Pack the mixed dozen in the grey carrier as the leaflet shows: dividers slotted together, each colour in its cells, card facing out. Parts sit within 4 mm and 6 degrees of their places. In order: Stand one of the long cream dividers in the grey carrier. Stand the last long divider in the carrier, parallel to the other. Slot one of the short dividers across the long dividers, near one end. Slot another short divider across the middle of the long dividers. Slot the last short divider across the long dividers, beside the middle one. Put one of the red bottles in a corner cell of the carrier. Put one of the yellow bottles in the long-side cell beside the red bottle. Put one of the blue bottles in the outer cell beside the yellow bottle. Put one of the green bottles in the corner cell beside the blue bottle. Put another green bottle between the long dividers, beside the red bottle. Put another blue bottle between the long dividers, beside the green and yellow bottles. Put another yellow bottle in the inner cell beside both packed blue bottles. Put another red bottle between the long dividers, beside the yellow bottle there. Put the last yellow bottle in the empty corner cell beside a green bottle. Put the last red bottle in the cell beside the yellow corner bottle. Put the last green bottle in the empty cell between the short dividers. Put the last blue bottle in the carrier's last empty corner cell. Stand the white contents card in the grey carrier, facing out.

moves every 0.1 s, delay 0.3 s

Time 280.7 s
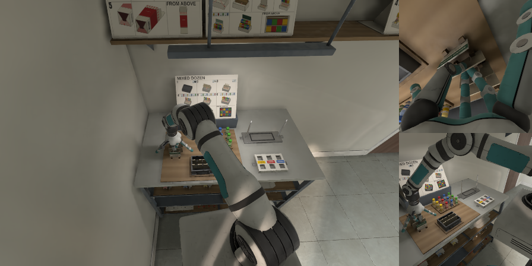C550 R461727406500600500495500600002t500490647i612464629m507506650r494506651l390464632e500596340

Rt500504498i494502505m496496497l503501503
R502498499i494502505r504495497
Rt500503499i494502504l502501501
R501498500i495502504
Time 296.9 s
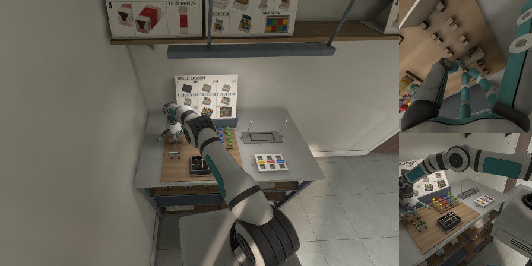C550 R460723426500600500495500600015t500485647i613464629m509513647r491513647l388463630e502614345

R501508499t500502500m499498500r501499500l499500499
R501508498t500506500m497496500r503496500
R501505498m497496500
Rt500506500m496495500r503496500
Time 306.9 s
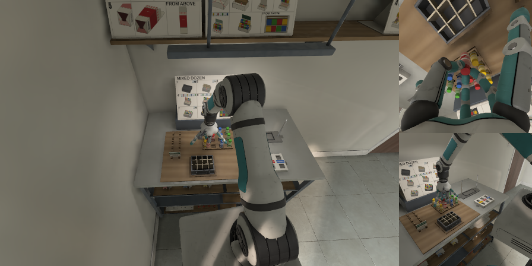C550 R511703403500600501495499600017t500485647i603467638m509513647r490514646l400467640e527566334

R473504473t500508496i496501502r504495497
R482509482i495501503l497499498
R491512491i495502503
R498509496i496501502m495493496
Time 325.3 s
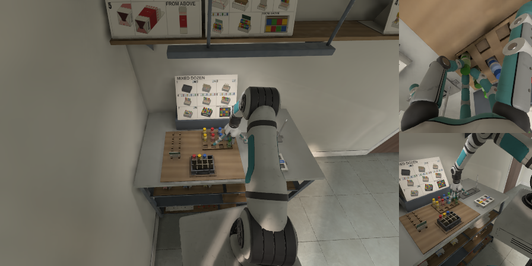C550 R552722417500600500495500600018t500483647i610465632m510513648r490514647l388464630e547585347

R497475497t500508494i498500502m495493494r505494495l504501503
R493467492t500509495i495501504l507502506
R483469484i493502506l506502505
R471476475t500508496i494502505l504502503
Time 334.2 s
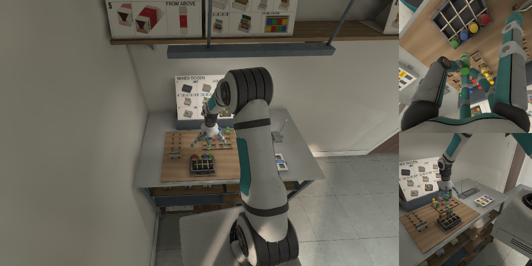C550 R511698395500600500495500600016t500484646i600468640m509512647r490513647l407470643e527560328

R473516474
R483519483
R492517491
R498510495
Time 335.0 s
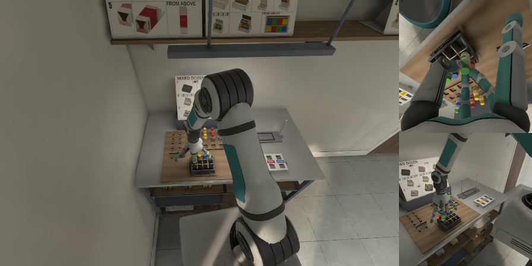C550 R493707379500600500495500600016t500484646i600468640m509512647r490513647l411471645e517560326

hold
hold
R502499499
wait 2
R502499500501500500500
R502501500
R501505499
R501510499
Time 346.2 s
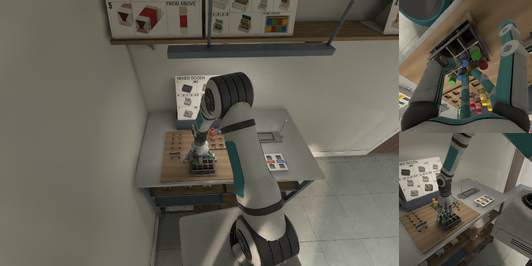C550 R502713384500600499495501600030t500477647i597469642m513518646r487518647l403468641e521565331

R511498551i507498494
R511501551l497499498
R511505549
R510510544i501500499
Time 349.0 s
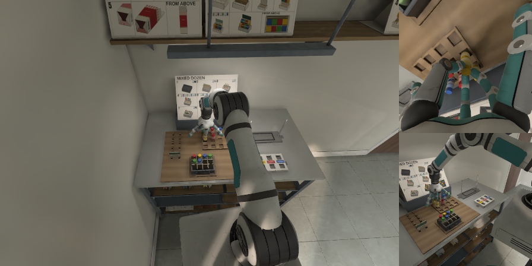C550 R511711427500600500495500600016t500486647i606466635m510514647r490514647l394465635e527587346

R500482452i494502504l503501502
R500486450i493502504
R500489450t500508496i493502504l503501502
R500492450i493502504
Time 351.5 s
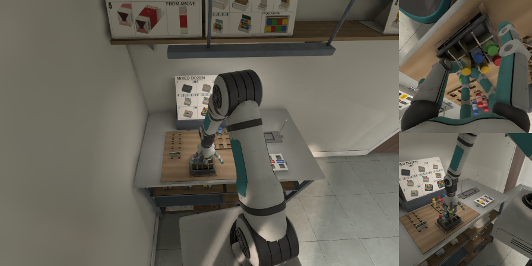C550 R510718379499600503495497600016t500486647i589471645m510514647r490514647l403469642e524566333

Rt500499500m501501500r500501500
Rr499501500
Rt500497500m502502500r498503500
Rt500495499i508498496m502503499r497504499l495498496
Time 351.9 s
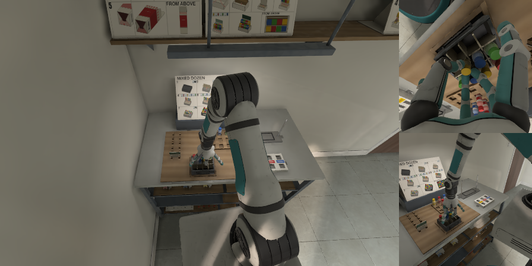C550 R510721379499600503495497600020t500484647i589471645m511515647r489515647l403469642e523567334

Ri515495491r498502500l491497493
R501497500i516495490m500501500r500501500l487496490
R501490500t500499500i515495490l489497491
R502482502t500497500m501502500r499501500l492498494
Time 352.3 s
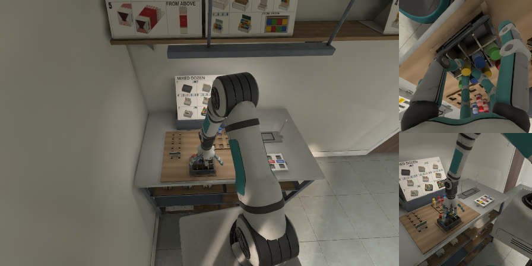C550 R510721379499600503495497600027t500479646i596469642m513517647r487518646l400467639e523567334

R505477510t500496500i507498494m502502500r498502500
R508477522l498499498
R512483537499500500500
R515490547
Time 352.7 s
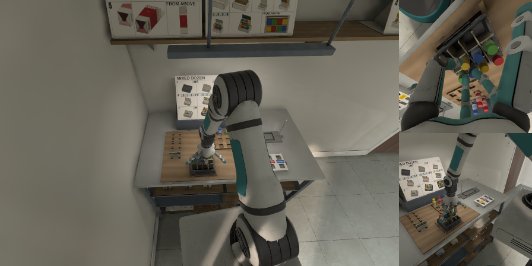C550 R511714382499600503495497600031t500476646i610464632m514519647r486519647l388464630e525563331

R516495551499500499500l499500499
R516498552
R516502552499500500500
R516505550
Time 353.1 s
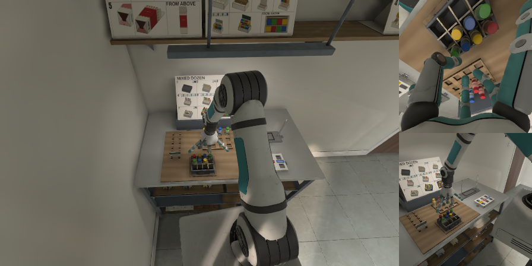C550 R516709401499600502495498600034t500475646i612464629m515520647r485520647l388464630e529568336

R515509546
R512512539500500499500
R508515524
R504515510
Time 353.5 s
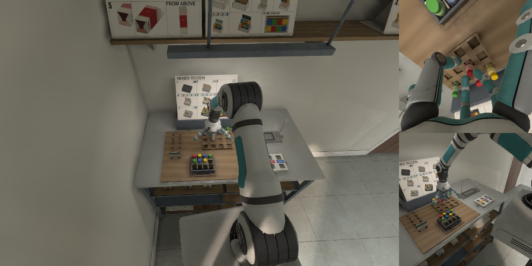C550 R522712423499600500495500600034t500475646i612464629m515520647r485520647l387464629e532583345

R502508502
hold
hold
hold
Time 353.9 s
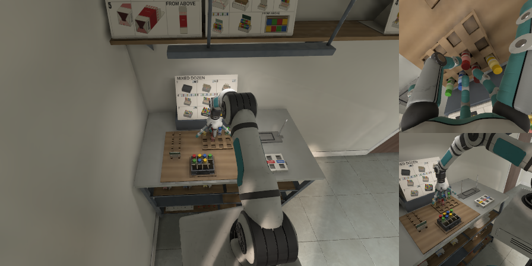C550 R525718430500600499495501600034t500475646i612464629m515520647r485520647l387464629e533593349

R500499500
Rm499499500
R500503499t500503501m499498500r501498500
R500508499t500503499i499500501m498497498r502497499l501500501
R500509499t500501500i501500500m499498500r501499500l500499500
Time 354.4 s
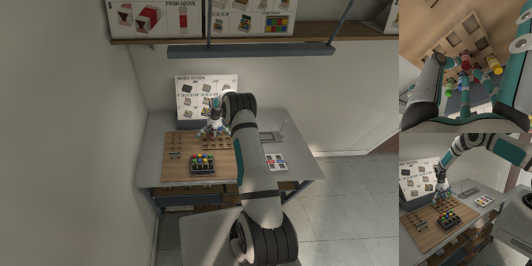C550 R525718430500600500495500600034t500475646i612464629m515520647r485520647l387464629e533593349

R501507499t500503500m497496500r502497500
R501503499t500504501r503497501
Rm497496500r503496500
Rt500505500m497496500r503496500
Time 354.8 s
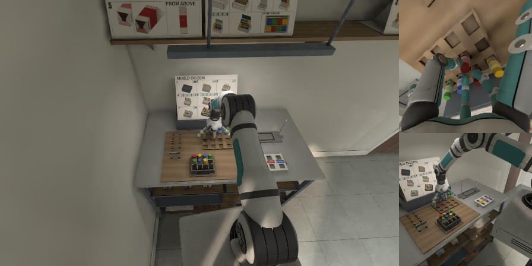C550 R524721430500600500495500600029t500477646i613463629m513518646r487518646l387463629e533595350

Rt500506500m497496500r503495500
Rt500506500m496496500r503495500
R501495499t500502499m498498499r501498499
R501488499t500505496i500500499m497496496r503496496l502501502
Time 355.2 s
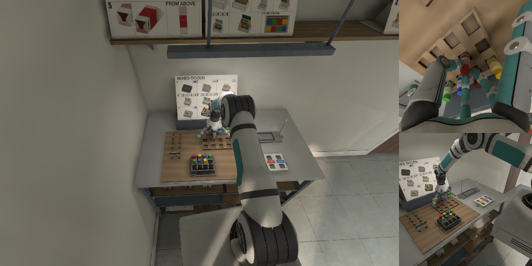C550 R524722430500600500495500600019t500482647i611464631m510513647r490514647l387463629e533596350

R501477497t500509494i497501503m495493495r505494495l505502505
R500467492t500510494i494502505m495493495r505493495l506502505
R498466481i494502505l506502505
R496472468i494502505l506502505
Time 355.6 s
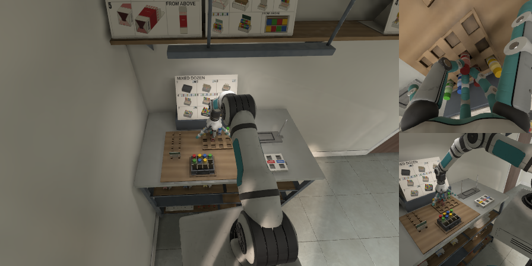C550 R524718430500600500495500600016t500483647i610465632m509512647r490513647l388463630e533591349

R495478458i494502504l506502505
R495482453t500508496i496501503l506502505
R495485451
R495487450
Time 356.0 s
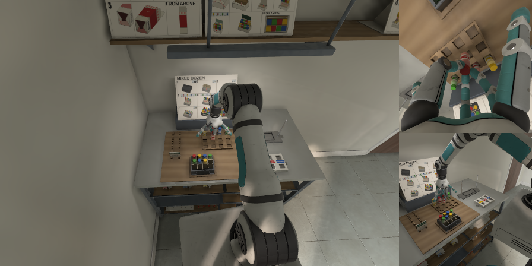C550 R523705420500600500495500600016t500484646i603467638m509512647r490513647l395466636e532574341

R494490450
R495494450
R496503457
R497514468
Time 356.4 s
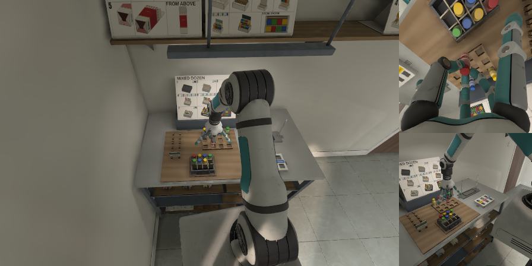C550 R520699398500600500495500600016t500484647i600468640m509512646r490513647l400467640e531559329

R498519479
R499518489
R500511495
R501504497
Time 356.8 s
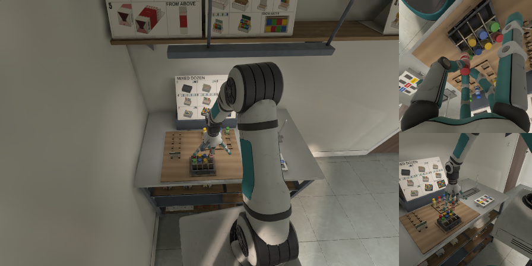C550 R518703382500600500495500600016t500484647i600468640m509512646r490513647l400467640e530556326

hold
hold
R501500500
R501505500
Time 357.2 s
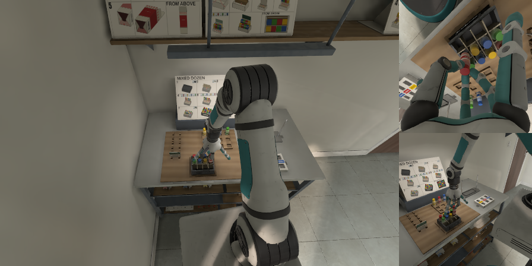C550 R518707380500600500495500600016t500484647i600468640m509512646r490513647l400467640e529558327

R501512500500500501500
R501518500
R501522500
R501521499
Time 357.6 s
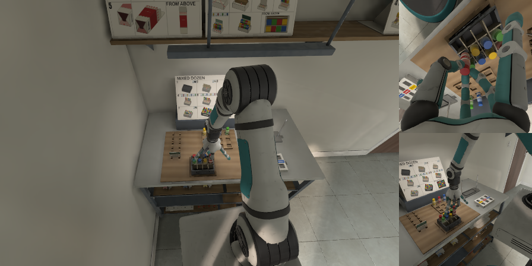C550 R518709380500600500495500600016t500484647i600468640m509512646r490513647l400467640e529560329

R501517499t500507496m497495497r504495497
R501511499t500502499m499498499r501498499
R501505499t500499500m500501500r500501500
R501502499m500501500
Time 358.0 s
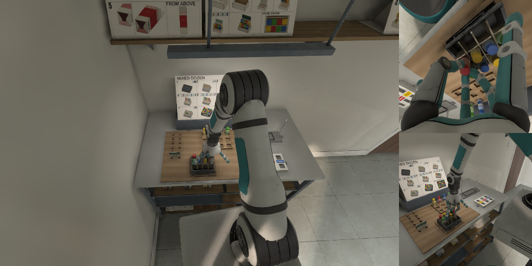C550 R518718380500600499495501600016t500484647i600468640m509512646r490513647l400467640e528566334

R501500499t500499500m500501500r499501500
Rm501501500
Rt500497500m502503500r498503500
Rt500496500r498503500
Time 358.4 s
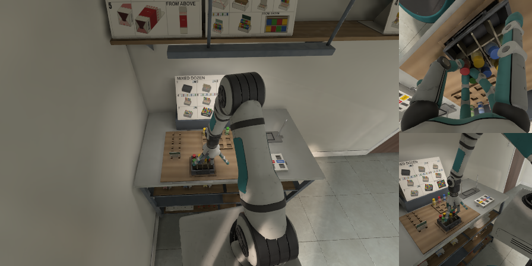C550 R518721380499600500495500600018t500482647i600468640m510513647r490514647l400467640e528567335

Rt500498500i503499498m502503500l497499498
R501496499i504499497r499501500l496499497
R501488500m502502500
R501481504t500498500i505498496m502502500r499501500l495498496
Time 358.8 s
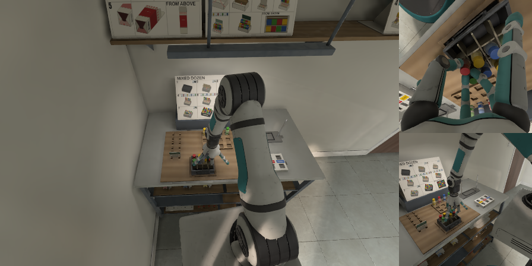C550 R518721380499600500495500600024t500479647i600468640m511515647r488517647l400467640e528567335

R500477512t500496500m502503500r498503500l492498494
R498478524m502503500l493498494
R496484539i504499496l493498494
R495491549i504499496l495498495
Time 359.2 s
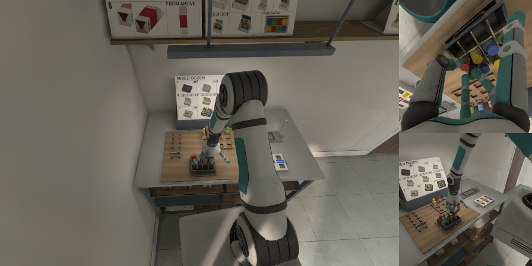C550 R518715382499600500495500600028t500478647i604466637m513518647r487518647l397466638e529563332

R495495553
R495497553
R495498552l496499496
R495501552l496499496
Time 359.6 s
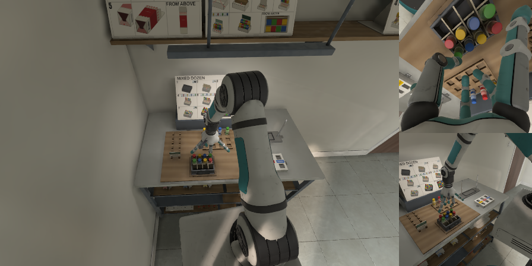C550 R515709400500600499495501600034t500475647i606466636m515520647r485520647l389464631e528570337

R495504551
R495506548l496499496
R496508541
R496510535
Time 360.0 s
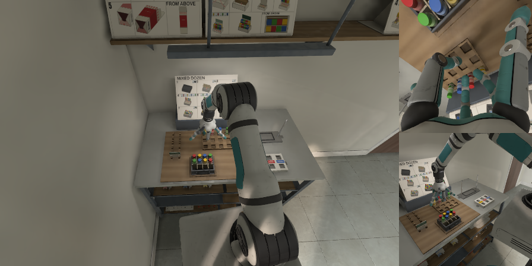C550 R513710424500600499495501600034t500475647i605466636m515520647r485520647l390464632e528586346

R498512524
R499514512
R500509504
R500503500501500500500
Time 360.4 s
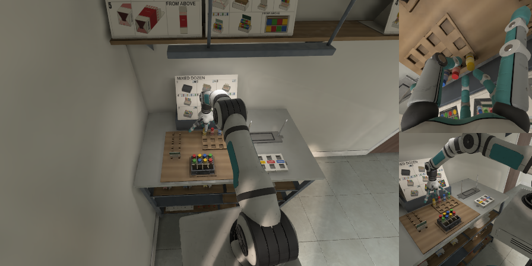C550 R510714441500600499495501600034t500475647i605466636m515520647r485520647l390464632e527607352

hold
R501499499
Rt500502500i507498493m499499500r501499500l498499498
R501503499t500502499r501498499
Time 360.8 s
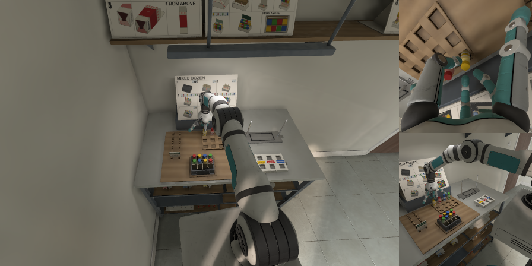C550 R510718443500600500495500600034t500475647i605466636m515520647r485520647l390464631e527610352

R501509499t500506497i505498495m497496498r503496498l499500499
R501509499t500503500i506498495m499498500r501498500l497499497
R501506499t500503501m497496501r502497501
Rt500502501m498498501r502498501l497499497
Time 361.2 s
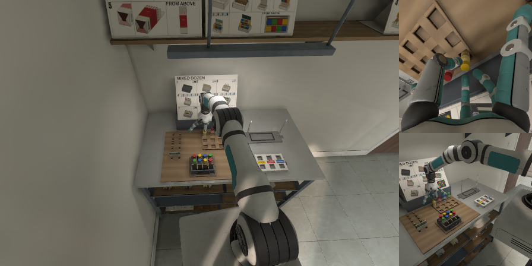C550 R510720443500600500495500600029t500478646i608465634m514519646r487518646l390464632e527612353

Rt500504500m497496500r503496500
Rt500505500m496495500r503496500
Rm497495500r503496500
Rt500499500m497495500r500499500
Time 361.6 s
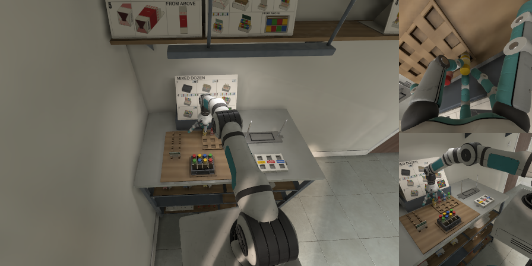C550 R510722443500600500495500600022t500482646i611464631m511516647r489515647l390464631e527614353

R501493498t500503498i501500499m498497498r502497498
R501486498t500508496i499500501m497496496r504495496l500500499
R500475496i495502504r504496497l504501503
R499467491i493502506l506502505
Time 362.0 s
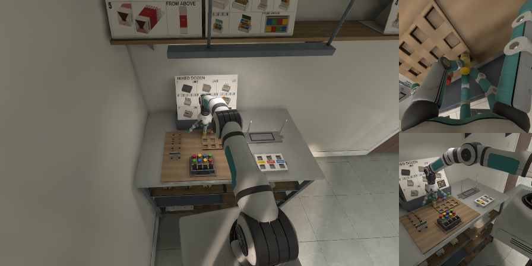C550 R510721443500600500495500600017t500482647i611464631m509512648r490513647l390464632e527613353

R496468479i494502505r503495497l505502504
R494477465t500507496i494502505m496495497l503501502
R492482456r503494497
R490484453t500508496i496501503m496494497
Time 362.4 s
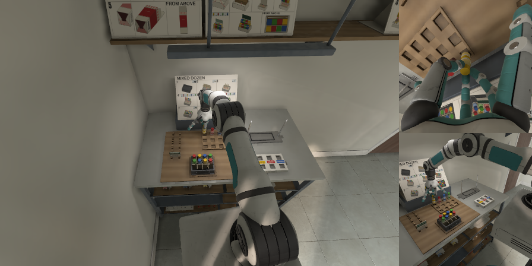C550 R509709439500600500495500600016t500484647i605466636m509513647r491514647l398467639e526598350

R489486451t500508495m496493496r504493496l498499499
R490488450
R490489450m496494496
R490491450
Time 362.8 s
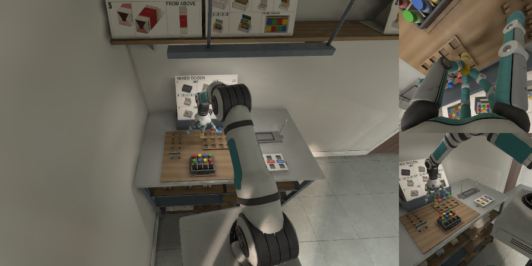C550 R504702419500600501495499600016t500484646i600467640m509513647r490513647l403468642e524576340

R490493450
R490495450
R490497450
R490500450
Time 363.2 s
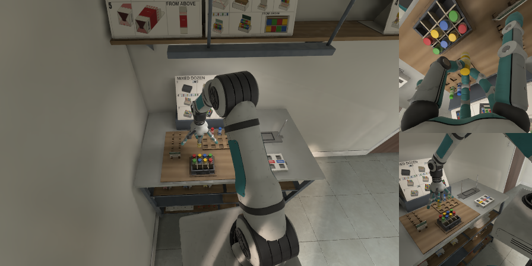C550 R500699397500600500495500600016t500484646i600467640m509513646r490513646l400467640e522562329

R492508458
R494517468
R496519480
R499517489
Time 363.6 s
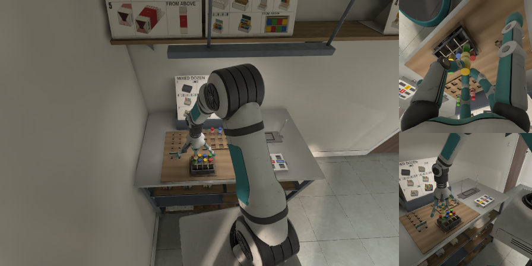C550 R495700377500600500495500600016t500484646i600467640m509513646r490513646l400467640e519555321

R501510495
hold
hold
R501500500501500499500
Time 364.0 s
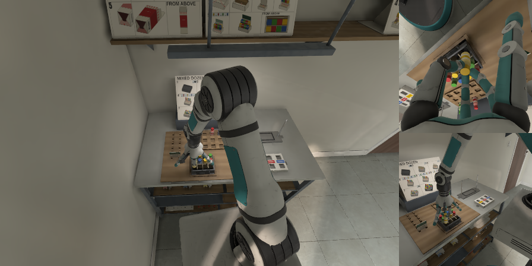C550 R494707370500600500495500600016t500484646i600467640m509513646r490513646l400467640e517557322

R500502500502500498500
R500505500
R501510499
R502517499
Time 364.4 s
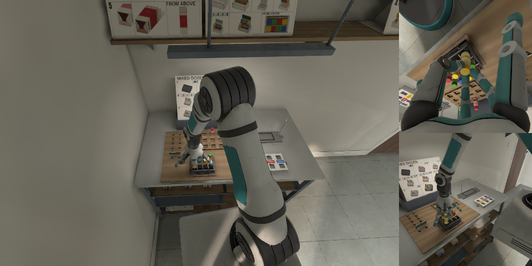C550 R494708371501600501495499600016t500484646i600467640m509513646r490513646l400467640e516558322

R502522499501500500500
R501521499t500508496m497494497r503493496l501500500
R501517499t500506497m498496498r502494497
R501511499t500502499m499499499r501498499l499500500
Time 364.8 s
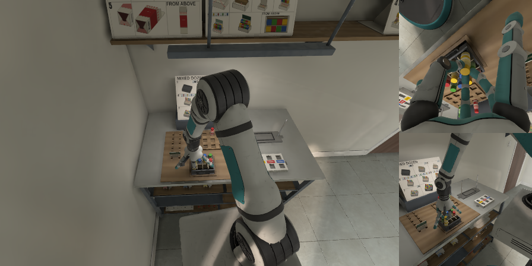C550 R494715371502600502495498600016t500484646i600467640m509513646r490513646l400467640e514562326

R501505499t500499500m500501500r500501500l499500500
R501501499
Rm501501500r500501500
Rt500499500r499501500
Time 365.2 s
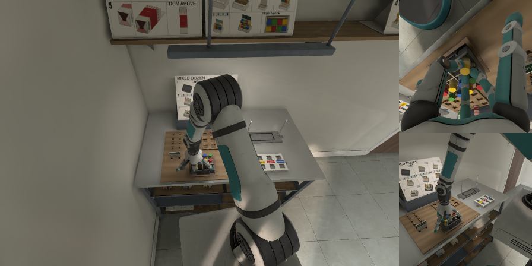C550 R494721371502600502495498600018t500483646i600467640m509513646r490514647l400467640e512566329

Rt500497500m502502500r498503500
hold
Ri504499497m502502500l496499497
R501497499i506498495m501502500l492497493
R501490500i505498496l493498495
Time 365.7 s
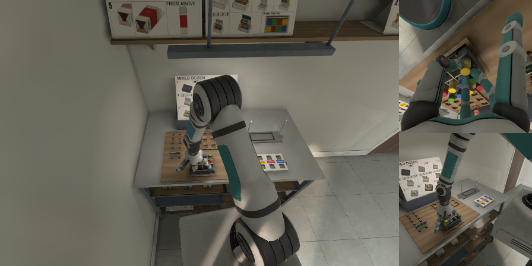C550 R494721371502600502495498600023t500480646i600467640m511515646r488516647l400468640e512566329

R502483502t500498500i510497492m502502500r499502500l494498495
R505477508t500496500m503503500r498503500l490497492
R509477517i507498494l494498495
R514483530i504499496l494498495
